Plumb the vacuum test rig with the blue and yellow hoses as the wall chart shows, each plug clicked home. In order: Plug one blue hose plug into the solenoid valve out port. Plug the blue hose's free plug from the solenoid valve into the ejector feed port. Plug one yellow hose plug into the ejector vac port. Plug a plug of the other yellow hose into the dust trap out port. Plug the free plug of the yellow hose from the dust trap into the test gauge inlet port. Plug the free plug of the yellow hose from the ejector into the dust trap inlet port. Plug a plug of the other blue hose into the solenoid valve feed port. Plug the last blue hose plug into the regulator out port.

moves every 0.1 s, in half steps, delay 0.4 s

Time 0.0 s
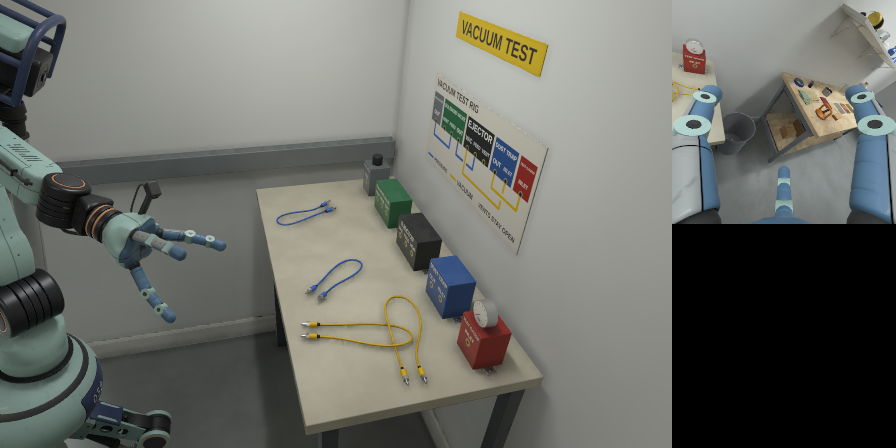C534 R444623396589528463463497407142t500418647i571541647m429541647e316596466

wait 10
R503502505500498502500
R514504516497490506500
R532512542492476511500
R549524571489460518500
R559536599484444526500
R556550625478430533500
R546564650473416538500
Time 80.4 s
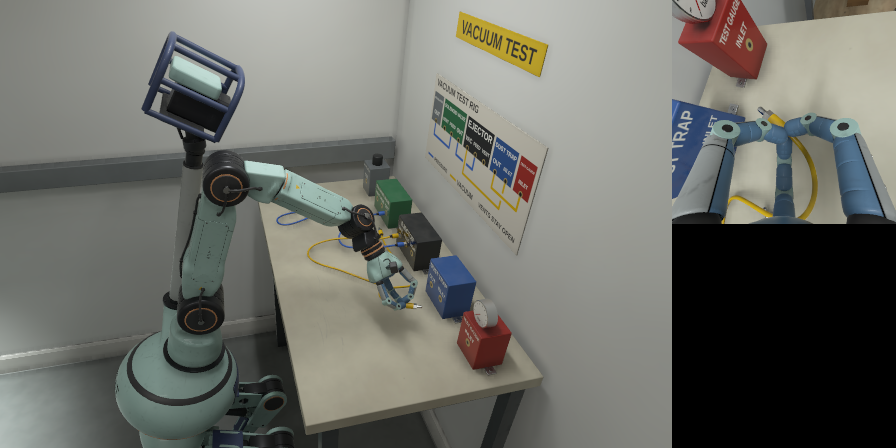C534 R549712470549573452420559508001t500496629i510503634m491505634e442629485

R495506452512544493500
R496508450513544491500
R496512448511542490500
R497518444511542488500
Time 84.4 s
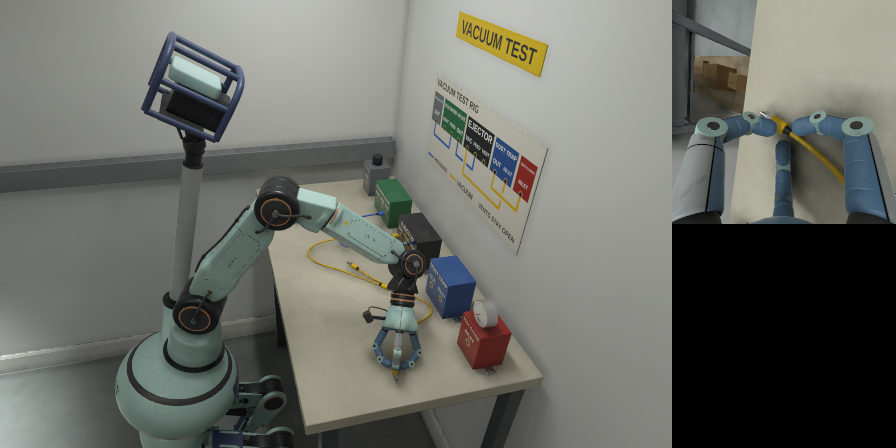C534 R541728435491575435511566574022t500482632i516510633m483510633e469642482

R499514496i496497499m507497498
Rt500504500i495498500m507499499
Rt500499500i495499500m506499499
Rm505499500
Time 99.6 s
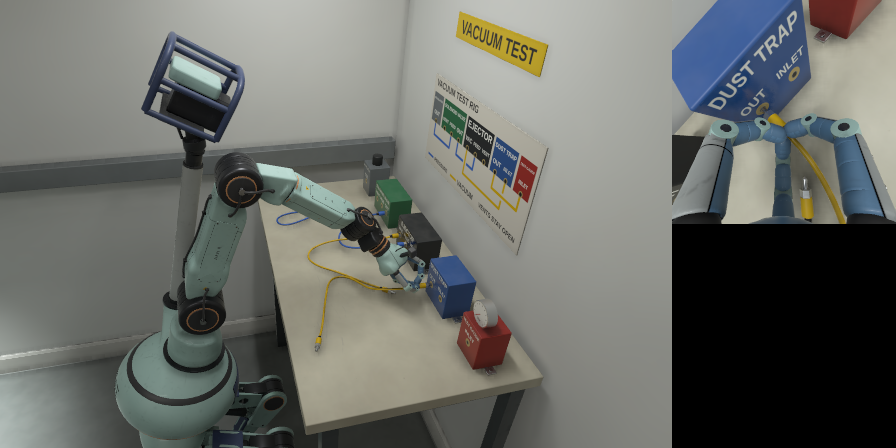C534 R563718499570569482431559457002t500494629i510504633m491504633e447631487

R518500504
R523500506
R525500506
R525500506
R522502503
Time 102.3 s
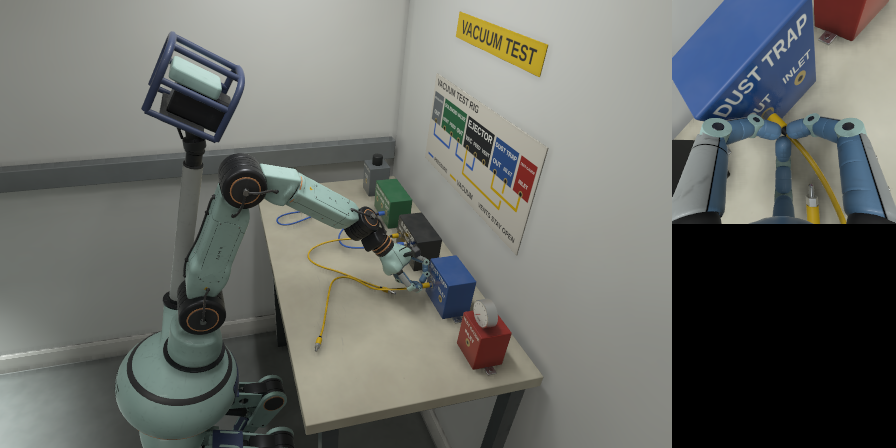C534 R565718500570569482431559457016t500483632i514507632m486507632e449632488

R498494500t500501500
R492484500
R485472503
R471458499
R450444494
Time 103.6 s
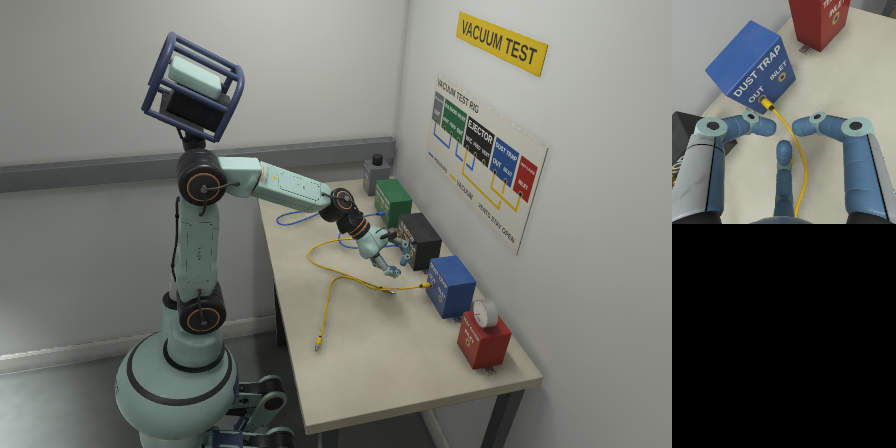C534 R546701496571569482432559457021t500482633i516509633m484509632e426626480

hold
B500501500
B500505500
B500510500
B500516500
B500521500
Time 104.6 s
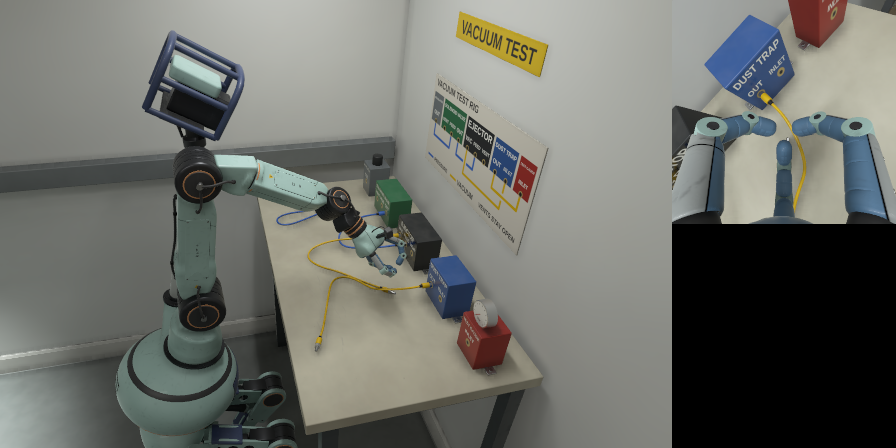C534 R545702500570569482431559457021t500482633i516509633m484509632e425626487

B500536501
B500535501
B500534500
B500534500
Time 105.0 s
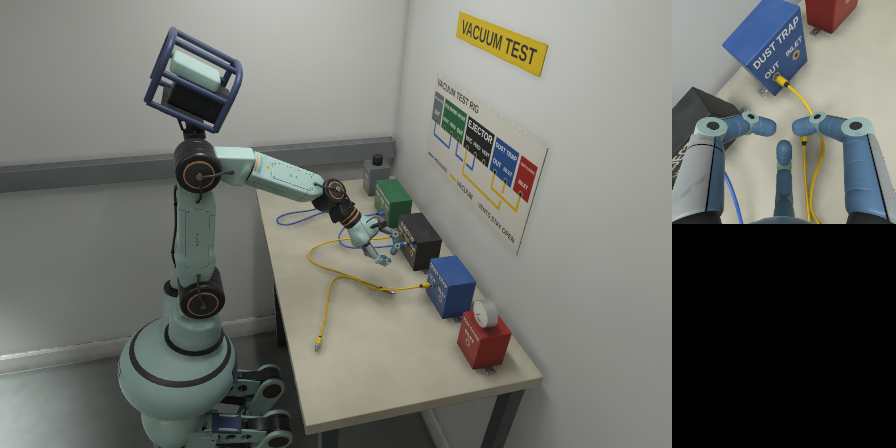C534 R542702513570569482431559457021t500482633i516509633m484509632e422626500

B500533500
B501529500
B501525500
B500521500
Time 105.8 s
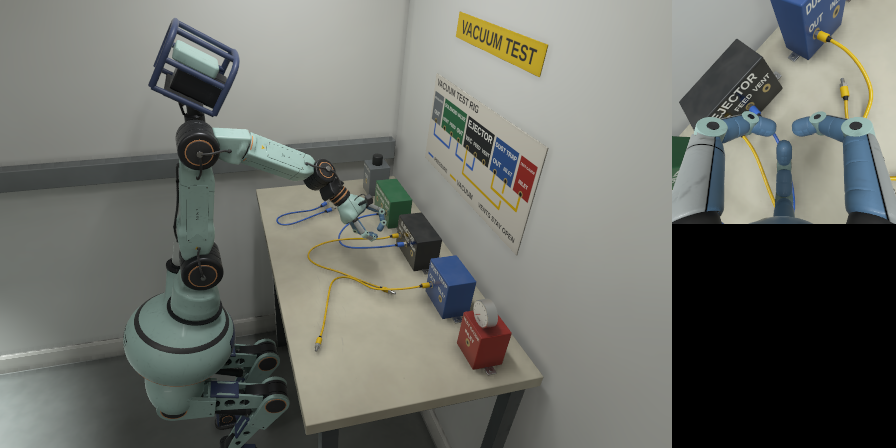C534 R536702541570569482431559457021t500482633i516509633m484509632e415626527

hold
hold
hold
hold
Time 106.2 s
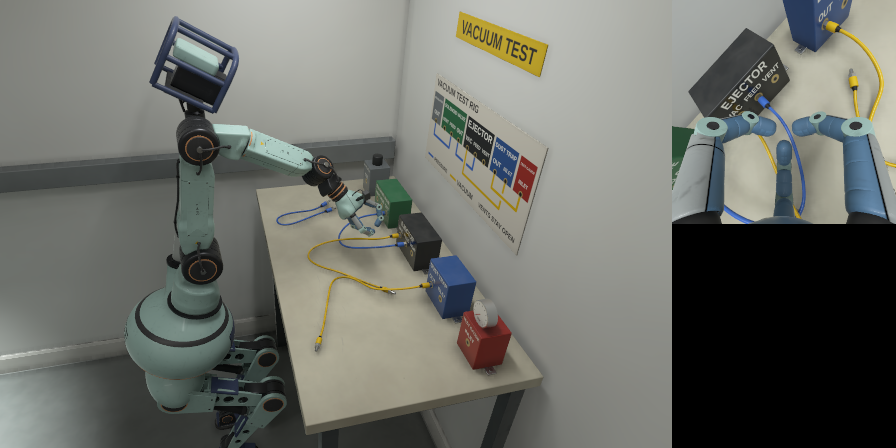C534 R535702545570569482431559457021t500482633i516509633m484509632e415626530

R486498490511514497500
R473498477522532493500
R463500456538554489500
R463504440553572484500
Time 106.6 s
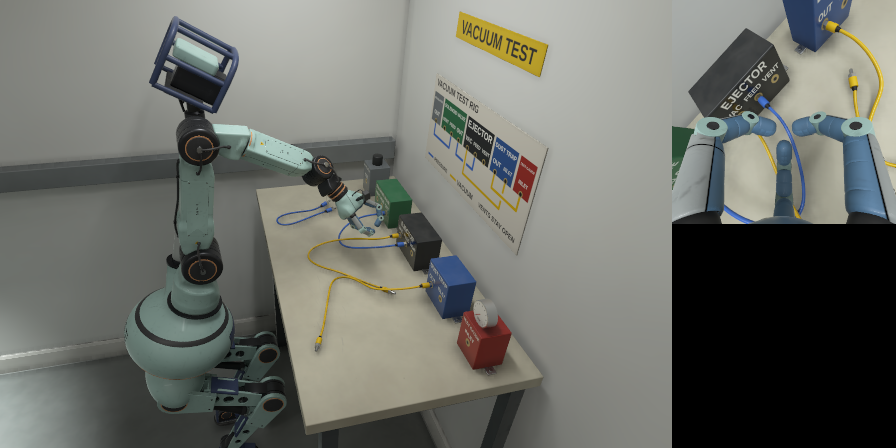C534 R535702545570569482431559457021t500482633i516509633m484509632e415626530

R464506436560582480500
R469506441559586477500
R473504448556586474500
R475506451556586472500
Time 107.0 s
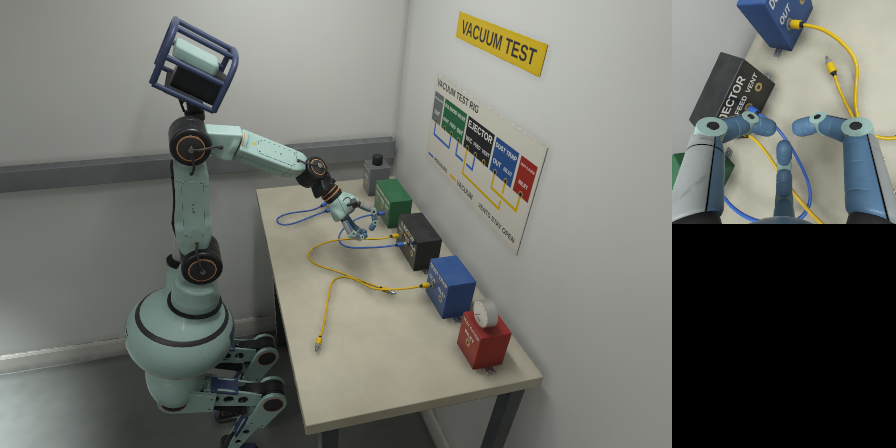C534 R528702536568569475429571503021t500482633i516509633m484509632e408625528

R476504453555586468500
R478504454551586467500
R480504456550586465500
R480504456550586463500
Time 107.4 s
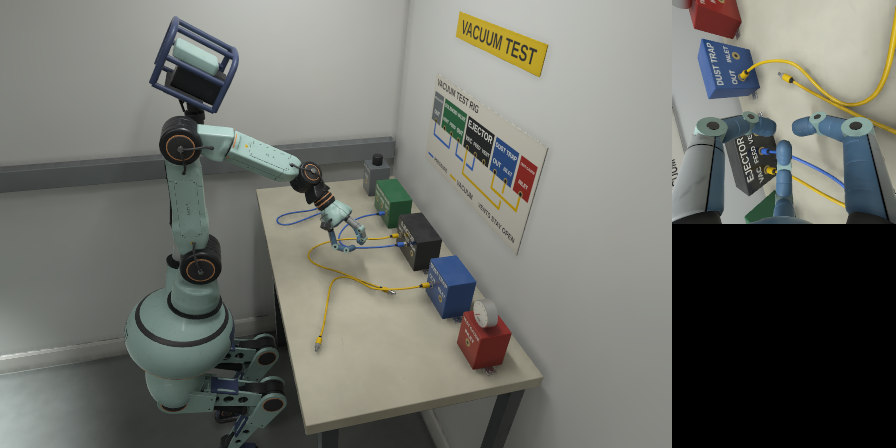C534 R520703522561570463476561576021t500482633i516509633m484509632e404625529

R479504458549586460500
R481504460545586459500
R481506458543588457500
R481504458542586455500
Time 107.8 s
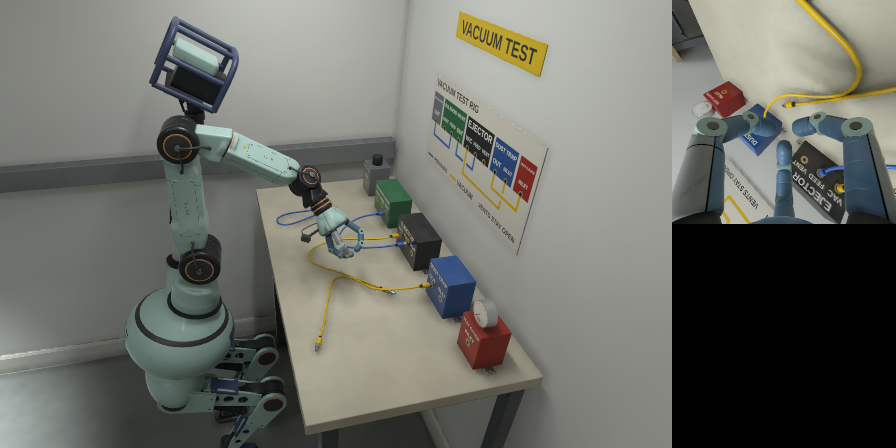C534 R516704513554571455536529589021t500482633i516509633m484509632e403625530

R481504458540586454500
R481504458538588452500
R481504458535588451500
R480504456531588450500
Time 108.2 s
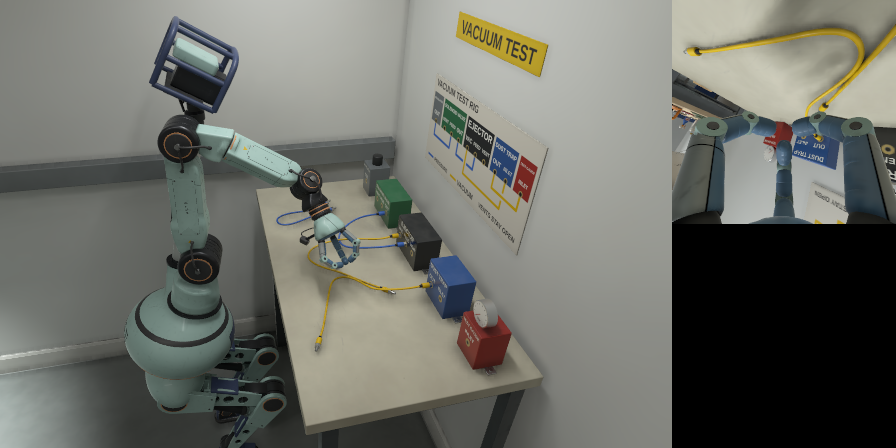C534 R512705503545571446585483550021t500482633i516509633m484509632e404625532

R480506456529588447500
R481506458527586447500
R480506456525588446500
R479508452521590446500
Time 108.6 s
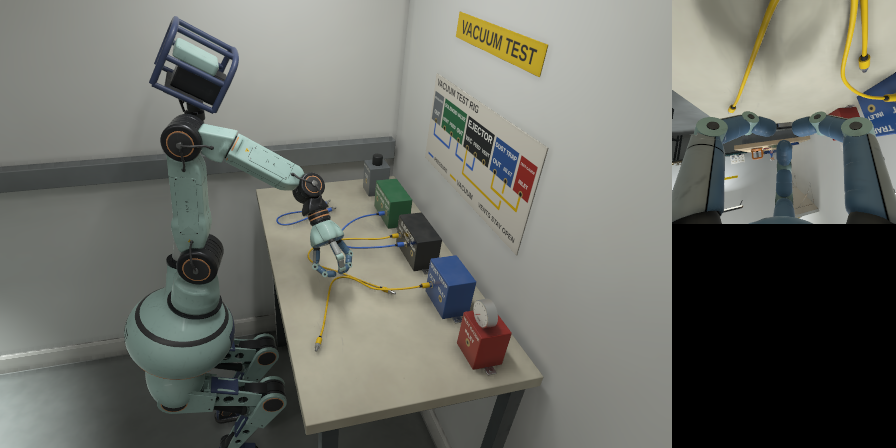C534 R507706494534572440582446480021t500482633i516509633m484510632e407625534

R479512452518588445500
R477516449516588442500
R478520447514588444500
R478526447510588443500
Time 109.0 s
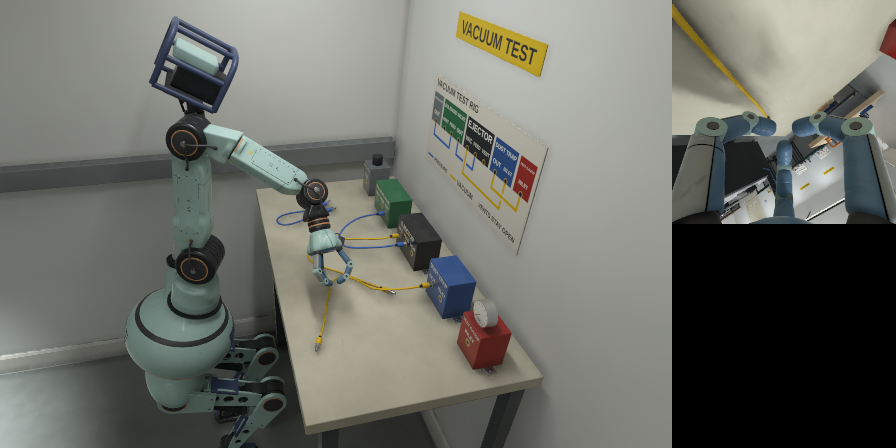C534 R502708482520574435514432428021t500482633i516509633m484510632e410626535

R481542450507584446500
R485552459505572454500
R492544475501548469500
R496528491499522485500
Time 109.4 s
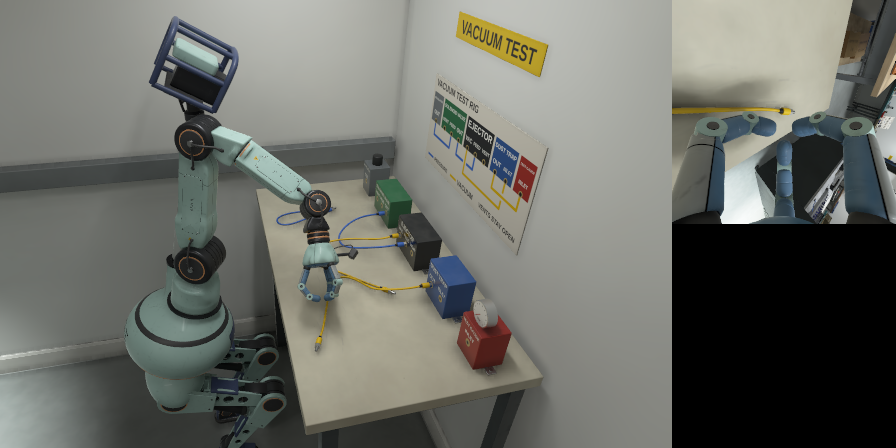C534 R497712472510574433447447434021t500482633i516509633m484510632e417626536

R500514498499508494500
R500508498
hold
R500500500500500500500
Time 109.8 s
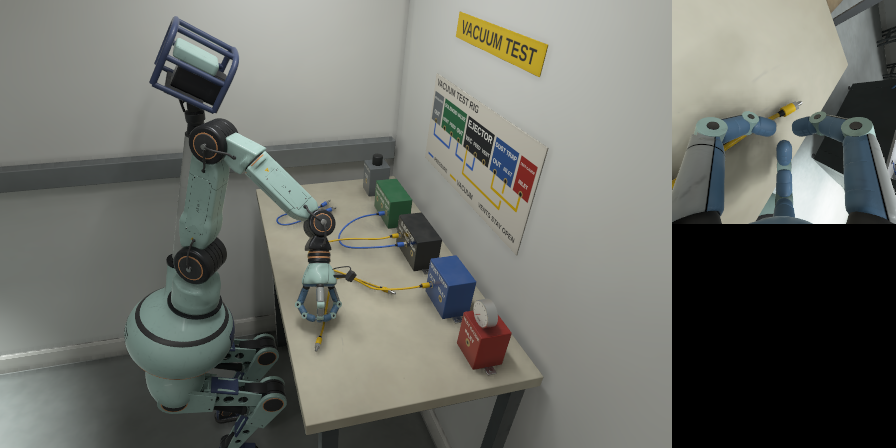C534 R495721466502574433416465459021t500482633i516509633m484510632e425628534

hold
hold
R501506488
R502512474
R504514468
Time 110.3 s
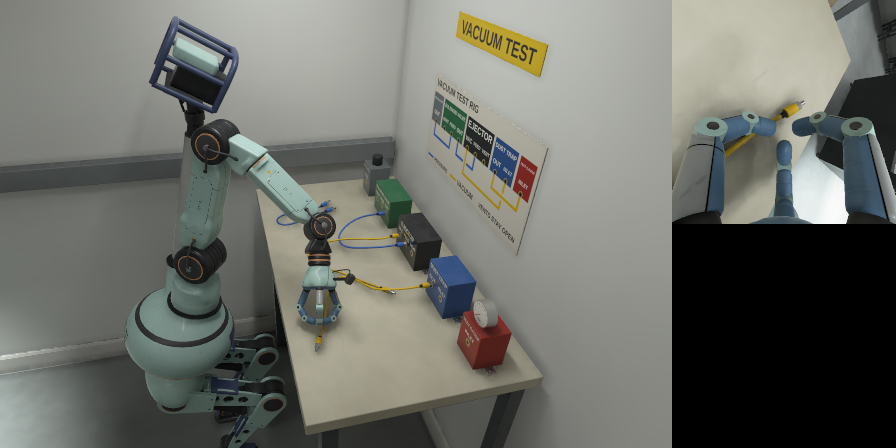C534 R495722466502574433415466460021t500482633i516509633m484510632e426628534

R503516470500498500500
R501518480
R500520490
R501518496
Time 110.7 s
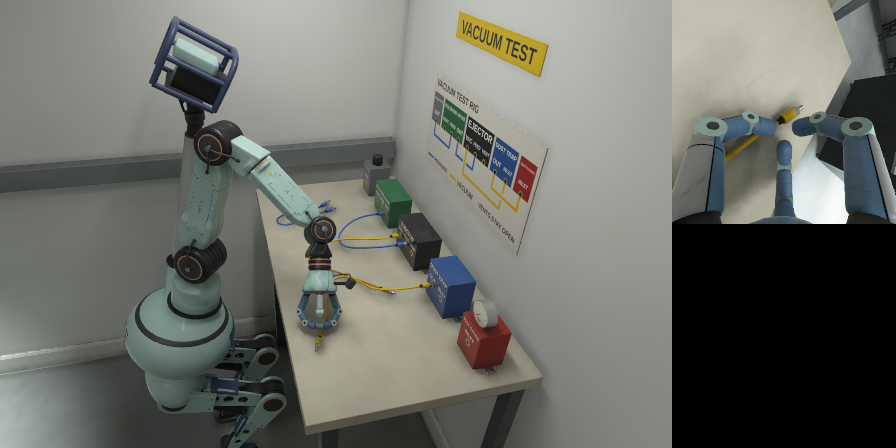C534 R495725460502574433415466460021t500482633i516509633m484510632e429629532

R500514500
R498512500500500500500
Rt500503501i496497500m503497500
hold
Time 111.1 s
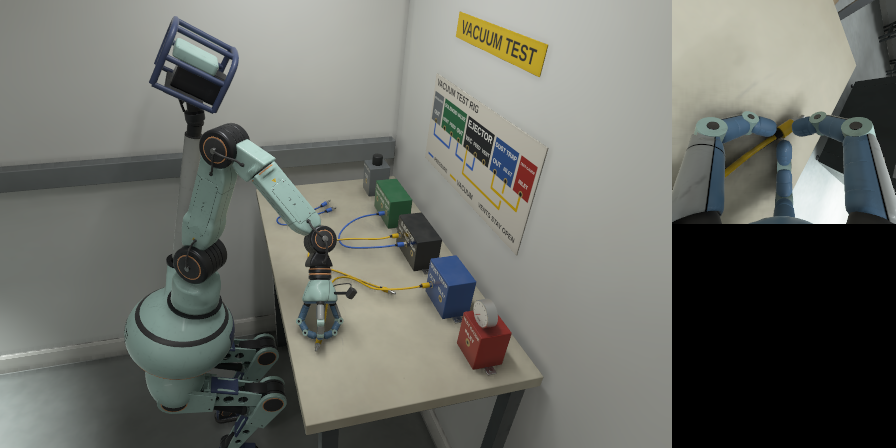C534 R496728458503574433415467459020t500483632i516509633m484510632e432629531

Rt500503502i496497500
Rt500503501i495497500m502496501
Rt500503501i495498500m502496501
Rt500504501i499500500m498499501
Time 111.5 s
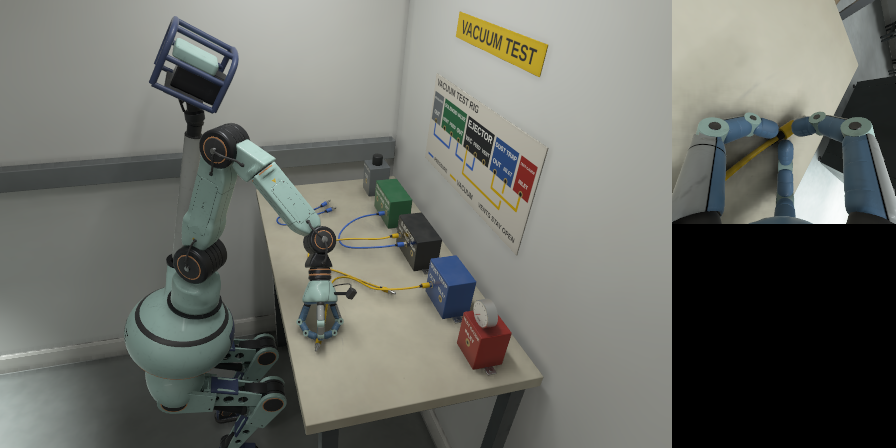C534 R496728458504575434415468459014t500486631i514508633m487509632e432629531

Rt500501499i496498497m502497498
Rt500503498i493496496m505495497
R499504496m505495497
R499496498t500503498
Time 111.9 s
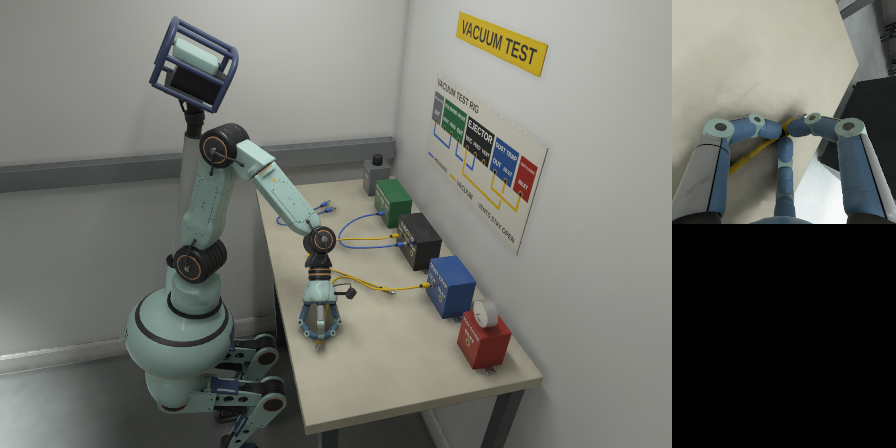C534 R496728459503574433415467459010t500489633i512507634m489508633e432629531

R499484498i494497497
R500470498i495498497
R500466500t500505497i496498498m506496496
R500466500i497499499
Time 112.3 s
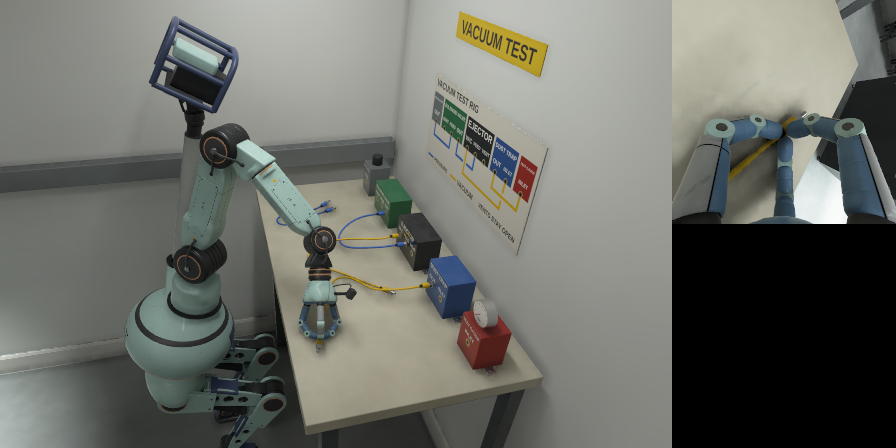C534 R496728458503574433415467459007t500489633i510505632m490507632e432629531

R500474500
Rt500506496i497498498m507494494
R502498500t500507496i495497497m509493494
Rm509493493
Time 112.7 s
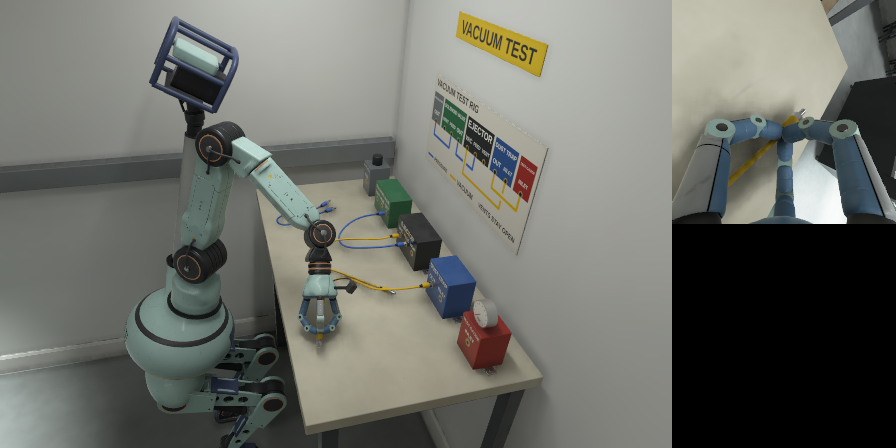C534 R496721458503574433415467459003t500490632i505503629m490507633e428628533

Rt500508495i495497497
Rm510493492
R500496500502498500500
R505480497506494501500
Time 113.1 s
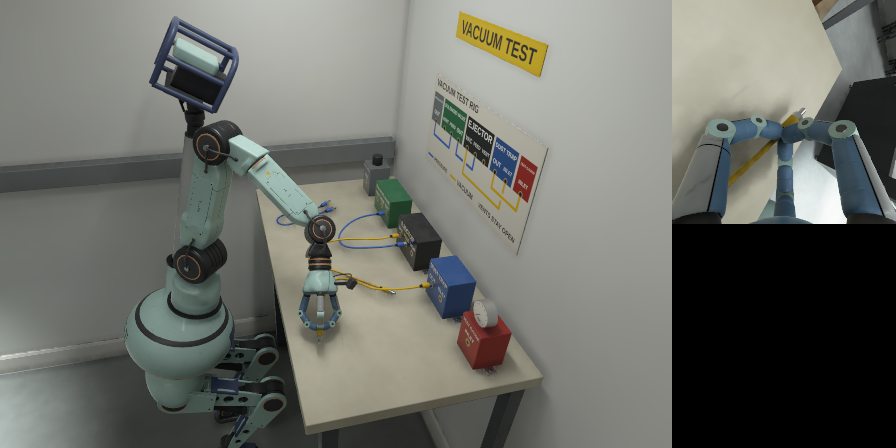C534 R496720458503574433415467459002t500490633i504503629m491507633e427628533

R518466494512486501500
R546464488517470504500
R572472482517456506500
R579484480509448504500i494496496
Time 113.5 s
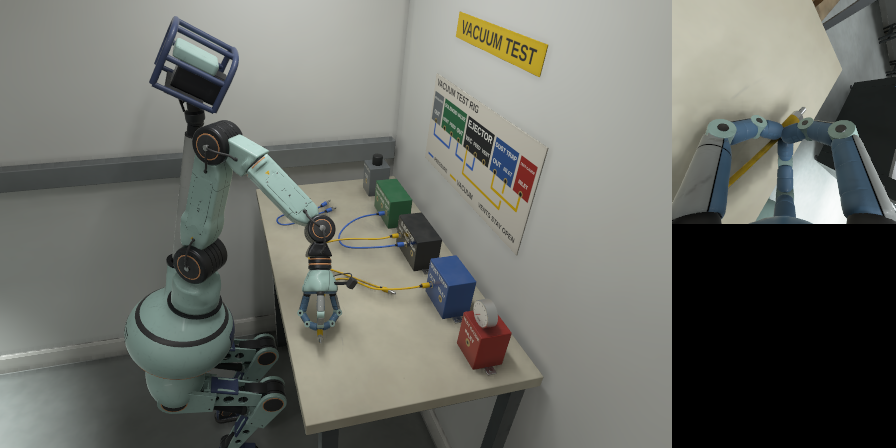C534 R496718458504576435416467457002t500490633i504503629m491507633e427628533

R575490481503444503500t500509493i493495495m511491490
R570494484500442502500t500510493i492495494m513491489
R568498483498442501500t500511492i491494493m514490488
R563500484496442501500
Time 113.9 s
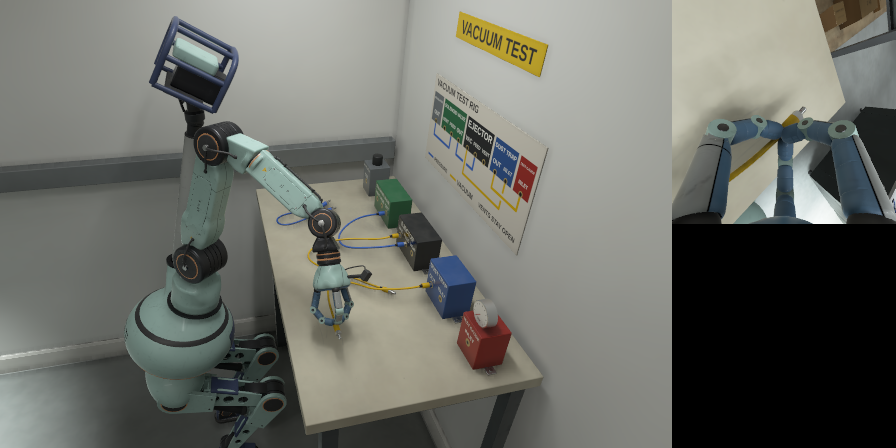C534 R510712455518582446434470431002t500490633i504503629m491507633e430629531

R561500484496442501500
R561502484498442500500
R561502484498442500500
R563502484496442499500
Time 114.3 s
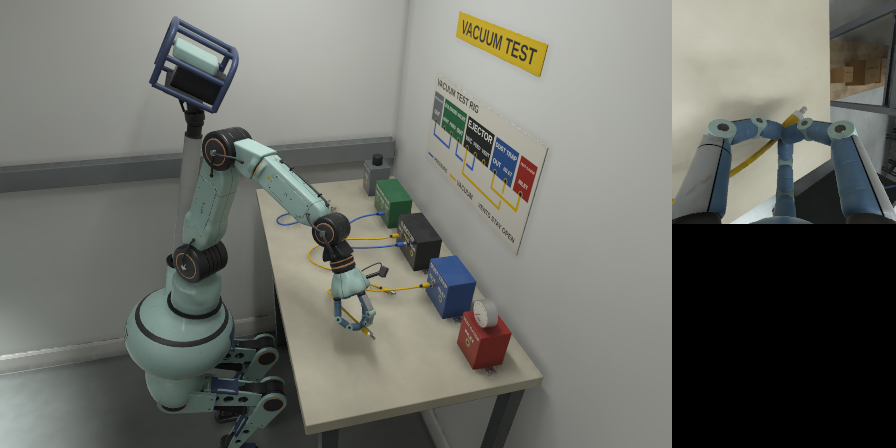C534 R525711452537582457469468410002t500490633i504503629m491507633e436631527

R565502485496442499500
R568504483498442500500
R572506484499442498500
R578510484497442495500
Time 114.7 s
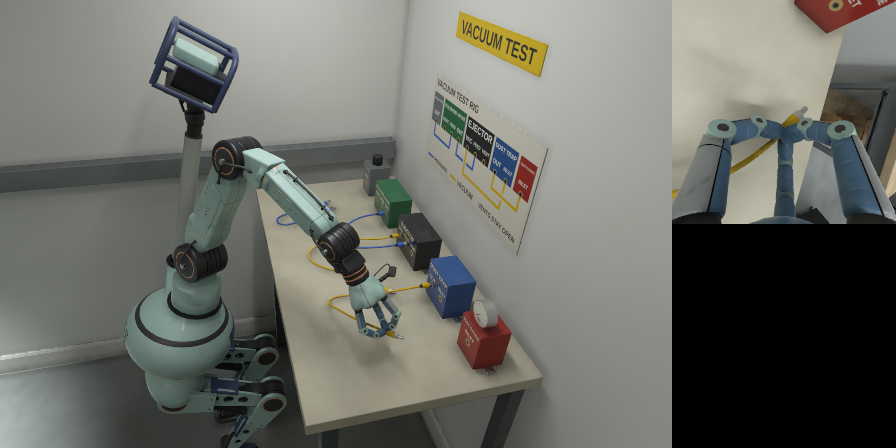C534 R539711449551582475510465407002t500490633i504503629m491507633e444634519

R579514486496446491500
R579522488498452483500
R570528492501464480500
R546524499502480484500
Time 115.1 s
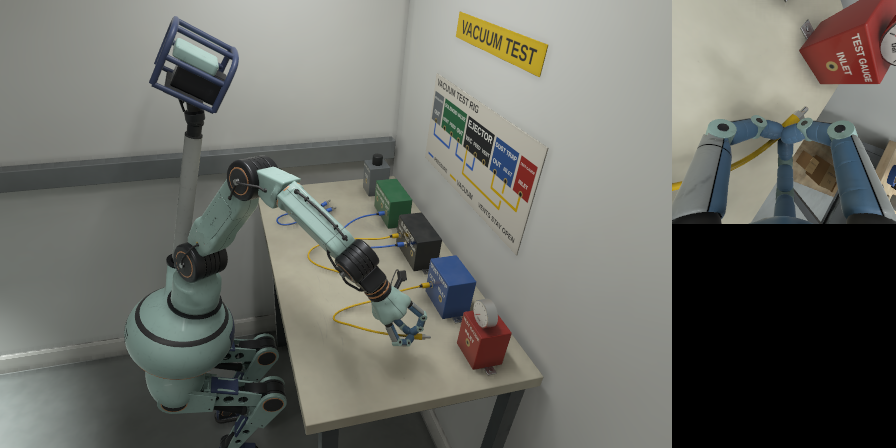C534 R555712446558581496547462420001t500490633i504503629m491507633e455644505

R522516503502492490500
R510508502501498494500t500510494i494496496m511492491
R504506501t500508495i495497497m510492492
R502504500500500498500
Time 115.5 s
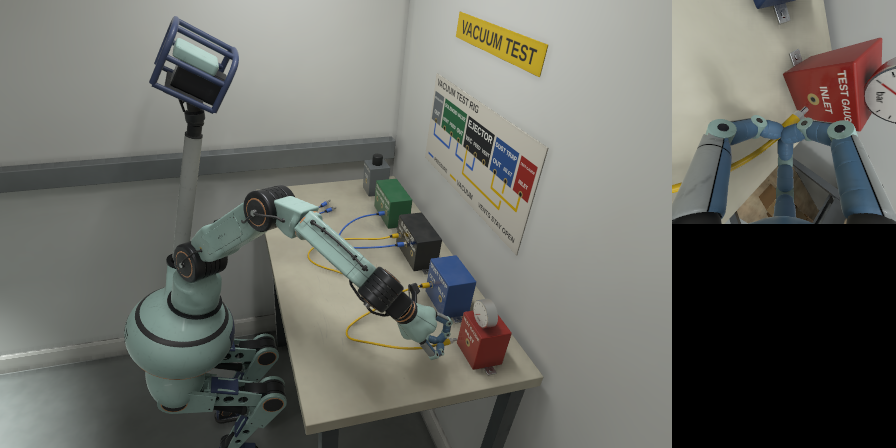C534 R570716445566574513562456436001t500490633i504503629m491507633e465656494

Rt500509494i494496496
hold
hold
R507502504499508506500
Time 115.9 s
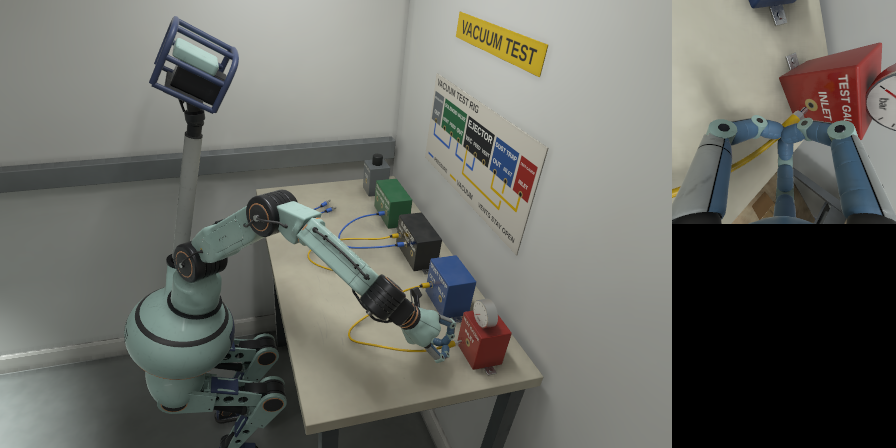C534 R571717445568572514562454436001t500490633i504503629m491507634e465656493

R517502506495516511500
R519500507496514507500
R512500503
R508500500
R508500502
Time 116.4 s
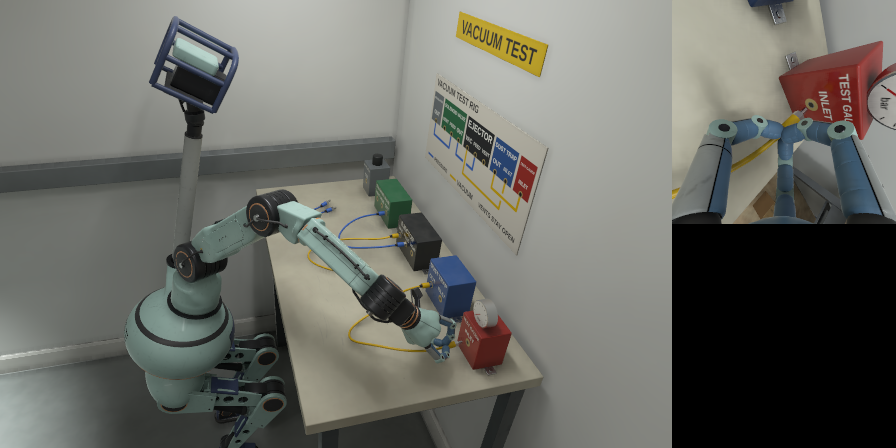C534 R573718445567574510560455434001t500490634i504503630m491507634e466657495

R506500501
Rm511492490
Rt500510492i492495494m513491489
Rt500511492i491494493m514490488
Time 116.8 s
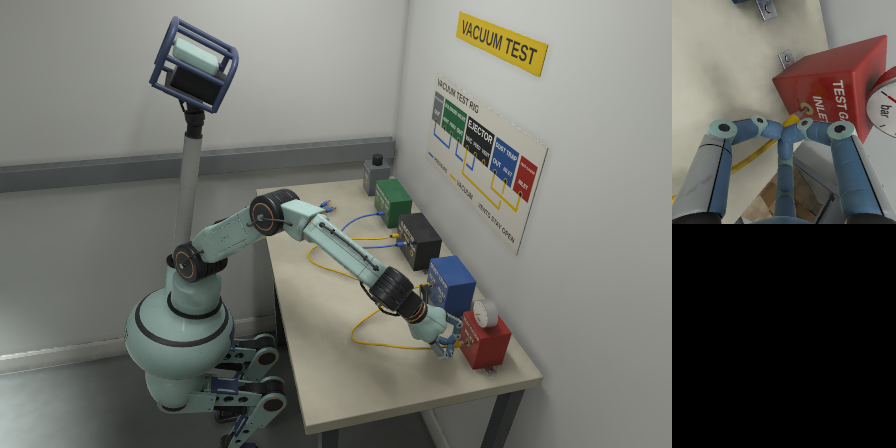C534 R575718446565575507558456432001t500490634i504503630m491507634e467657495

Rt500512491m514490487
R504500501
R506500501
R507498504
R511498505
R519500505
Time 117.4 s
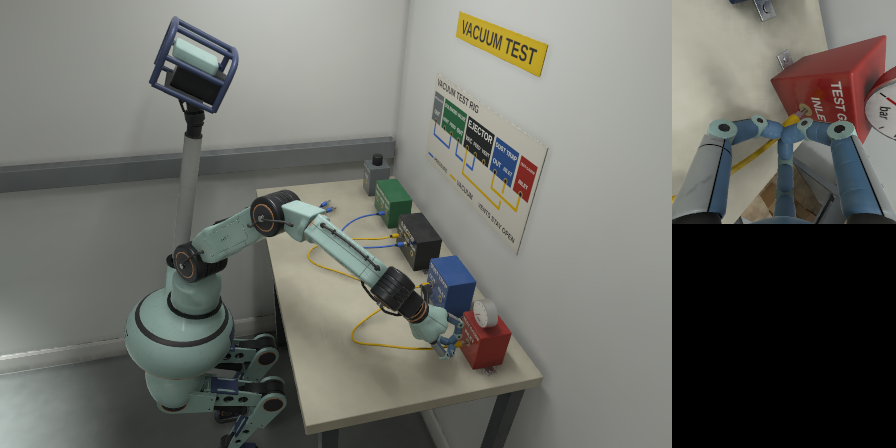C534 R576718446565575507558456431001t500490634i504503629m491507634e468658495

R523502506
R525500508
R529500509
hold
